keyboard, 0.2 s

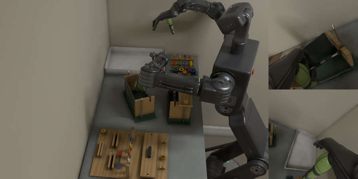R 163 1060 1701, 0 100 0, -92 0 39, 96, tips 15 -12 123, 21 106 124, 4 106 125, -13 107 122, -28 104 102. L 43 1281 1421, 2 100 -4, 93 0 36, 12, tips 17 -27 106, 18 -63 107, 6 -44 66, -10 -41 59, -22 -41 54. Base. Camera 1390, -1 67 74, 100 1 0

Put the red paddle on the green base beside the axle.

L> thumb 0 -2 0 middle 0 1 4 ring 0 -1 3 little 1 0 3
